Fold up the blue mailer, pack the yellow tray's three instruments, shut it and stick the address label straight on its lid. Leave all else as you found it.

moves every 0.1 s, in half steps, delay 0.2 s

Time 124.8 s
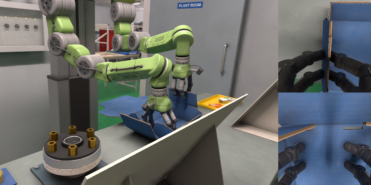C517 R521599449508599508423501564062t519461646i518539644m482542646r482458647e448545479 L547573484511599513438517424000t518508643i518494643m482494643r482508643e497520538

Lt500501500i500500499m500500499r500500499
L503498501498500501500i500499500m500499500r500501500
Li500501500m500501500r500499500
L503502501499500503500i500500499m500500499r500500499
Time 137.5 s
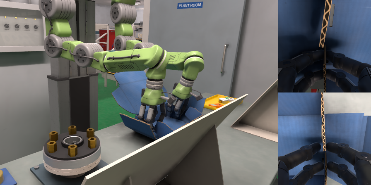C517 R512591440499600500435500424002t518489645i518507644m482509644r482493644e446532478 L542596490480597516437500422000t518507643i518494643m482495643r482508644e504532538

Rt500510495i500487493m500483492r500516492
Rt500519490i500474484m500472483r500527483
Rt500519490i500473483m500471482r500529481
Rm500471482
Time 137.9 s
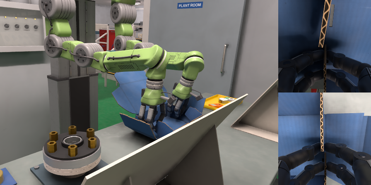C517 R512592440499600500435500424000t518491644i518505643m482507644r482494644e446532478 L542596490480597516437500422000t518507643i518494643m482495643r482508644e504532538

Rt500518490i500474483
R498500501
R498506501
R498512501
R499520503
R497528503501500502500
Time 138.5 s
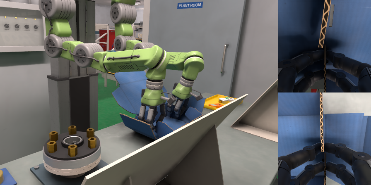C517 R512592440500600500435500424000t518492644i518505643m482507644r482494644e446533478 L542596490480597516437500422000t518507644i518494643m482495643r482508644e504532538

R496536501505500507500
R497542499509500514500
R498546501517500522500 L502502499
R496546501520500525500
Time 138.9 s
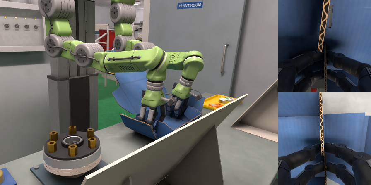C517 R513593440498600501435500424000t518492643i518505643m482507643r482495643e447533478 L542596490480597517437500422000t518507644i518494644m482495643r482508644e504532538

R494546502519500523500
R494536500514500516500
R494528500507500508500
hold
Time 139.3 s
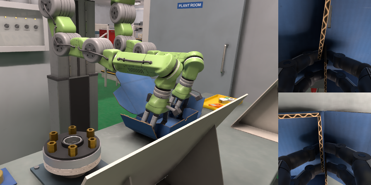C517 R513597440483598514435500424000t518492644i518504643m482508643r482495642e457527471 L542596490480596517437500422000t518507644i518494644m482495643r482508644e505532537

R492526501
hold
R492526501501500502500 Lt500484491i500525485m500523486r500472483
R492528501501500504500 Lt500488494i500520489m500519490r500477487
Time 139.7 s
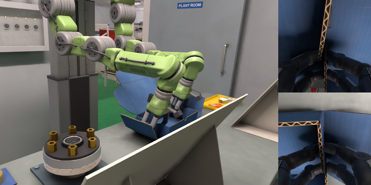C517 R513597440482597516435500424000t518492644i518504643m482507643r482495642e459525469 L542596490480596517437500422000t518507644i518494644m482495643r482508644e505532537

R493530503501500504500 Lt500492496i500514493m500513494r500483492
R491532503501500504500 Lt500497499i500505498m500505498r500494498
R491534503504500505500 Lt500500499i500500499m500501500r500499500
Rt501518489r500526485 Lt500501500i500499500m500499500r500500499
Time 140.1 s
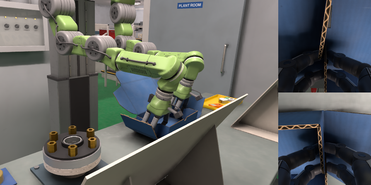C517 R513597440480597517435500424000t518492644i518504643m482508643r482496641e460524469 L542596490480596517437500422000t518508644i518494644m482495643r482508645e505532537

Lt500501499i500499499m500499499r500501499
R490530502 Lt500501499i500498499m500498499r500501499
hold
Li500499500m500499500
Lt500503501i500496501m500496501r500503500
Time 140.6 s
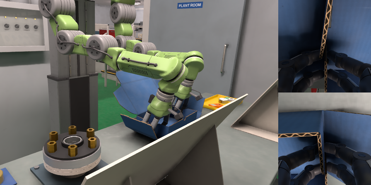C517 R513597440479596518435500424000t518492643i518504643m482508643r482496641e462524468 L542596490480597517437500422003t518510644i518492644m482493643r482511645e504532538

Lt500506502i500493502m500493502r500505501
Lt500506502i500493502m500492503r500506502
Lt500505502i500494502m500493503
Lt500505501i500492502m500494502r500505501
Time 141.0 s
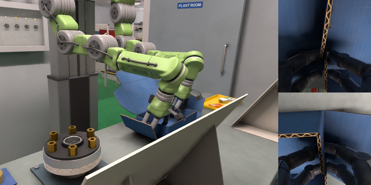C517 R513597440479596518435500424000t518492643i518504643m482507642r482495641e462524467 L542596490480597516437500422012t518515645i518487645m482488644r482515645e504532538

L499498498i500491502m500495501r500504501
L499492498
Re491524505 L500472500t500503500i500491501m500496500r500503500
L502448499i500494501
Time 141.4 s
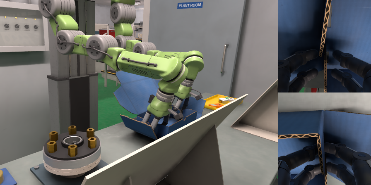C517 R513597440479596518435500424000t518492643i518504643m482507642r482495641e462524467 L542595490480597516437500422024t518520647i518480646m482481646r482520647e504532538

L501424497i500499500r500502500
L501412497i500502499
L504410500i500503499
L512418508498500501500t500502500i500500499m500497500r500503500
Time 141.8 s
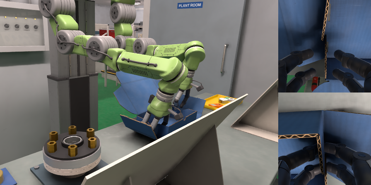C517 R513598440479596518435500424000t518492643i518504643m482507642r482495641e462525468 L542584490481597516437500422033t518523647i518474647m482478646r482522647e504527538

L530438523486498503500i500499500
L551456539474498505500t500503500i500498500m500497500r500503500
L575470558462496508500t500503500i500497500m500497500r500503500
L589476567455494506500e531508565
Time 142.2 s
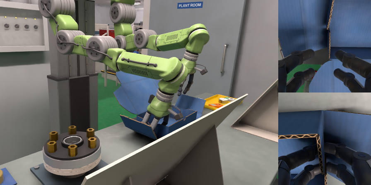C517 R513598440479596518435500424000t518492643i518504643m482507642r482495641e462525468 L546569493480597509438494422033t518525647i518475646m482475647r482525647e505516540

L589482567455494506500
L577488557461496504500
L553504540474498503500
L532520522485498501500
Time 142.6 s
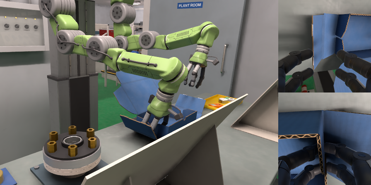C517 R513598440479596518435500424000t518492643i518504643m482507642r482495641e461525468 L563563506475595479441468426038t518527647i518473646m482473647r482527647e511518553

L514536508494498500500
L504544500
L499530498
hold
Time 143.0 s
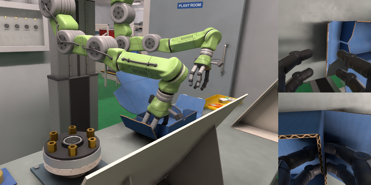C517 R513598440479596518435500424000t518492643i518504643m482507642r482495641e461525468 L569568510474591469442459429039t518527647i518473646m482473647r482527647e515522558

L499502498
hold
hold
hold
L499500496
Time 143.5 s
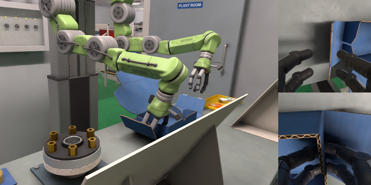C517 R513598440479596518435500424000t518492643i518504643m482507642r482495641e461525468 L569571510475592469442460429039t518527647i518473646m482473647r482527647e514524558

hold
L499498496
hold
L499500496
hold
L503502503
L511504513
L515518518t500499500i500501500m500501500r500499500
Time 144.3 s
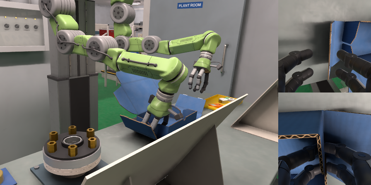C517 R513598440479596518435500424000t518492643i518504643m482507642r482495641e461525468 L569571510475592469442460429039t518527647i518473646m482473647r482527647e514524558

L513538512502500499500
L505556502503500497500t500498500i500502500m500503500r500497500
L494566489503500497500t500499500i500501500m500501500r500499500
L483562478t500501500i500500501m500499500r500501500
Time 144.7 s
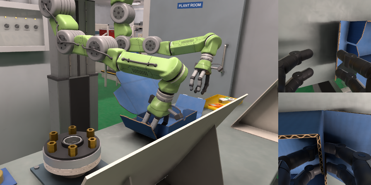C517 R513598440479596518435500424000t518492643i518504643m482507642r482495641e461525468 L572574513475592469442460429037t518527647i518473646m482473647r482527647e516525559

L476544469t500501500i500499500m500499500r500501500
L468518461498500501500t500502500i500499500m500498500r500502500
L460498451i500499500r500503500
L456482446498500501500r500503500
